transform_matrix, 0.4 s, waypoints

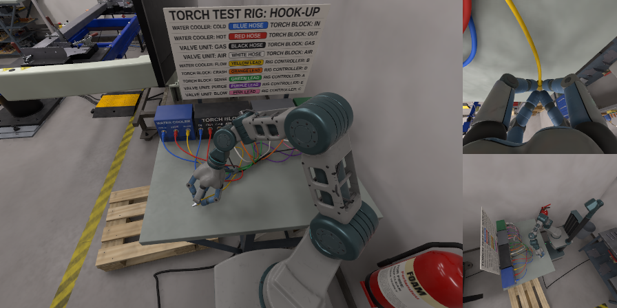R 365 237 58, -29 43 -86, -83 33 44, 8, tips 0 -18 155, 18 0 155, 0 9 151, -9 0 152. Base. Head -6 49. Camera 18 155 687, 66 -7 -75, -10 -100 0
matrix: -0.469 -0.835 -0.288 0.365 -0.843 0.327 0.427 0.237 -0.262 0.443 -0.857 0.058; gripper: 0.008; thumb: 0.000 -0.018 0.155; index: 0.018 0.000 0.155; middle: 0.000 0.009 0.151; ring: -0.009 0.000 0.152
base: 0.000 0.000 0.000
head: -0.100 0.849

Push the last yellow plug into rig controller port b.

matrix: -0.837 -0.546 0.028 0.396 -0.506 0.794 0.338 0.217 -0.206 0.269 -0.941 0.078; gripper: 0.000; thumb: 0.000 0.007 0.138; index: -0.020 0.000 0.125; middle: 0.000 -0.020 0.128; ring: 0.019 0.000 0.127
head: -0.101 0.849
